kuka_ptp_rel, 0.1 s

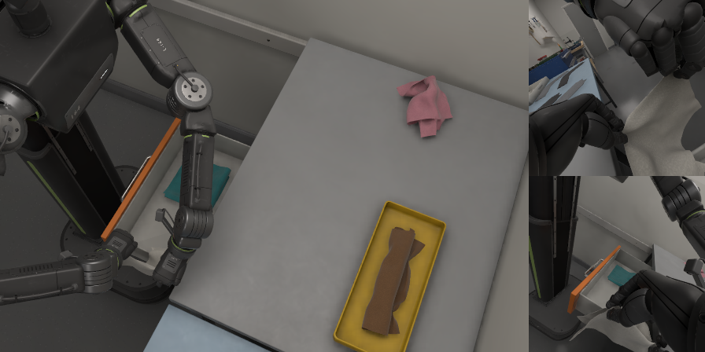R joints 33 82 -60 122 111 -61 -62, 287 -258 930, -25 0 -97, 0 100 0, 0, tips 11 30 105, 20 41 105, 6 43 106, -9 36 47, -18 35 43. L joints 63 -17 -93 47 101 -50 -33, 401 -257 879, -26 0 -97, 0 100 0, 0, tips 12 -30 106, 19 -42 105, 6 -42 106, -8 -36 47, -18 -35 43. Torso joints 794. Base. Camera 806 -534 2172, -20 42 -88, 91 41 -1

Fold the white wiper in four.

R: PTP_REL {A1 -0.03, A2 -1.61, A3 -0.35, A4 0.90, A5 -2.48, A6 0.73, A7 2.54}
L: PTP_REL {A1 -0.06, A2 2.72, A3 -0.28, A4 3.54, A5 -0.88, A6 0.57, A7 1.05}
